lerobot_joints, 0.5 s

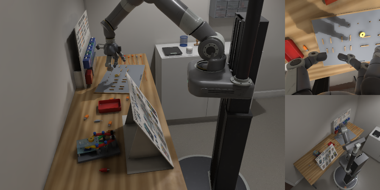R joints 9 44 -20 86 1 61 47, 633 -244 1002, 0 0 -100, -16 -99 0, 30, tips 0 -28 157, 30 125 157, 0 25 160, -30 124 157. Torso joints 849. Base. Camera 222 1142 1611, 14 -86 -50, -99 -14 -4
{"j1.pos": 9.3, "j2.pos": 44.1, "j3.pos": -20.2, "j4.pos": 86.4, "j5.pos": 1.4, "j6.pos": 61.4, "j7.pos": 47.3, "grip.pos": 20, "thumb_x.pos": 0.0, "thumb_y.pos": -27.9, "thumb_z.pos": 157.4, "index_x.pos": 30.3, "index_y.pos": 125.0, "index_z.pos": 156.7, "middle_x.pos": 0.0, "middle_y.pos": 25.4, "middle_z.pos": 160.2, "ring_x.pos": -30.3, "ring_y.pos": 124.3, "ring_z.pos": 156.6, "t1.pos": 849.5, "forward.pos": 0.0, "left.pos": 0.0, "turn_left.pos": 0.0}

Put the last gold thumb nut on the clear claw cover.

{"j1.pos": 16.9, "j2.pos": 49.4, "j3.pos": -15.4, "j4.pos": 79.4, "j5.pos": -1.7, "j6.pos": 62.9, "j7.pos": 29.9, "grip.pos": 20, "thumb_x.pos": 0.0, "thumb_y.pos": -27.8, "thumb_z.pos": 158.0, "index_x.pos": 30.3, "index_y.pos": 125.0, "index_z.pos": 156.5, "middle_x.pos": 0.0, "middle_y.pos": 25.5, "middle_z.pos": 160.1, "ring_x.pos": -30.3, "ring_y.pos": 124.0, "ring_z.pos": 157.1, "t1.pos": 849.5, "forward.pos": 0.0, "left.pos": 0.0, "turn_left.pos": 0.0}
